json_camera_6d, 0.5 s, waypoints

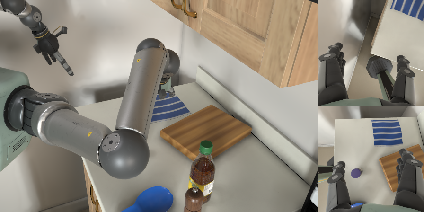R -30 -40 1090, -21 32 92, 91 -28 30, 126, tips 0 -75 145, 23 74 147, 0 74 147, -23 74 147. L -395 -166 1314, 25 65 72, 64 44 -63, 126, tips 0 76 145, 23 -74 147, 0 -74 147, -23 -74 147. Camera 810, 3 -83 -55
{"right": {"position": [-0.030, -0.040, 1.090], "rotation": [-0.351, -0.906, 0.236, 0.913, -0.275, 0.301], "gripper": 0.126, "thumb": [0.000, -0.075, 0.145], "index": [0.023, 0.074, 0.147], "middle": [0.000, 0.074, 0.147], "ring": [-0.023, 0.074, 0.147]}, "left": {"position": [-0.395, -0.166, 1.314], "rotation": [0.728, -0.616, 0.301, 0.637, 0.444, -0.631], "gripper": 0.126, "thumb": [0.000, 0.076, 0.145], "index": [0.023, -0.074, 0.147], "middle": [0.000, -0.074, 0.147], "ring": [-0.023, -0.074, 0.147]}}

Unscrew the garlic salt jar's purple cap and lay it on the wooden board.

{"right": {"position": [-0.030, -0.040, 1.090], "rotation": [-0.351, -0.906, 0.236, 0.913, -0.275, 0.301], "gripper": 0.126, "thumb": [0.000, -0.075, 0.145], "index": [0.023, 0.074, 0.147], "middle": [0.000, 0.074, 0.147], "ring": [-0.023, 0.074, 0.147]}, "left": {"position": [-0.397, -0.125, 1.341], "rotation": [0.727, -0.617, 0.300, 0.637, 0.443, -0.631], "gripper": 0.126, "thumb": [0.000, 0.076, 0.145], "index": [0.023, -0.074, 0.147], "middle": [0.000, -0.074, 0.147], "ring": [-0.023, -0.074, 0.147]}}
